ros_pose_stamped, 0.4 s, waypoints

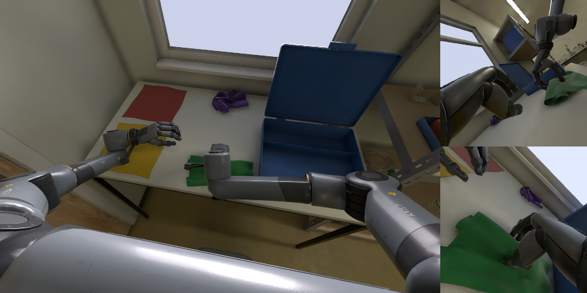R 471 88 827, 2 1 -100, 100 6 2, 46, tips 17 14 124, 26 76 125, 6 76 124, -15 73 121. L 521 265 871, 27 -76 -59, -21 55 -81, 27, tips 17 -25 123, 25 -69 125, 6 -68 125, -14 -68 121. Base. Head 10 56. Camera 120 12 1476, 55 10 -83, 17 -99 0
right_pose: {position: {x: 0.4712, y: 0.0877, z: 0.8266}, orientation: {x: 0.684, y: 0.729, z: 0.008, w: 0.004}}
right_gripper: {position: 0.0456}
right_thumb: {thumb_x: 0.0168, thumb_y: 0.0143, thumb_z: 0.1238}
right_index: {index_x: 0.0262, index_y: 0.0765, index_z: 0.1246}
right_middle: {middle_x: 0.0056, middle_y: 0.0764, middle_z: 0.1240}
right_ring: {ring_x: -0.0149, ring_y: 0.0727, ring_z: 0.1211}
left_pose: {position: {x: 0.5211, y: 0.2649, z: 0.8709}, orientation: {x: -0.156, y: 0.878, z: -0.445, w: 0.077}}
left_gripper: {position: 0.0266}
left_thumb: {thumb_x: 0.0172, thumb_y: -0.0252, thumb_z: 0.1234}
left_index: {index_x: 0.0255, index_y: -0.0686, index_z: 0.1246}
left_middle: {middle_x: 0.0056, middle_y: -0.0680, middle_z: 0.1245}
left_ring: {ring_x: -0.0145, ring_y: -0.0683, ring_z: 0.1211}
base: {forward: 0.0000, left: 0.0000, turn_left: 0.000}
head: {pan: 0.173, tilt: 0.978}

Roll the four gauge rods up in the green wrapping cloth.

right_pose: {position: {x: 0.4712, y: 0.0877, z: 0.8287}, orientation: {x: 0.684, y: 0.729, z: 0.008, w: 0.004}}
right_gripper: {position: 0.0242}
right_thumb: {thumb_x: 0.0177, thumb_y: 0.0250, thumb_z: 0.1224}
right_index: {index_x: 0.0261, index_y: 0.0696, index_z: 0.1236}
right_middle: {middle_x: 0.0056, middle_y: 0.0732, middle_z: 0.1240}
right_ring: {ring_x: -0.0148, ring_y: 0.0697, ring_z: 0.1208}
left_pose: {position: {x: 0.5213, y: 0.2649, z: 0.8706}, orientation: {x: -0.156, y: 0.878, z: -0.445, w: 0.077}}
left_gripper: {position: 0.0268}
left_thumb: {thumb_x: 0.0173, thumb_y: -0.0253, thumb_z: 0.1234}
left_index: {index_x: 0.0255, index_y: -0.0683, index_z: 0.1249}
left_middle: {middle_x: 0.0056, middle_y: -0.0683, middle_z: 0.1249}
left_ring: {ring_x: -0.0141, ring_y: -0.0679, ring_z: 0.1211}
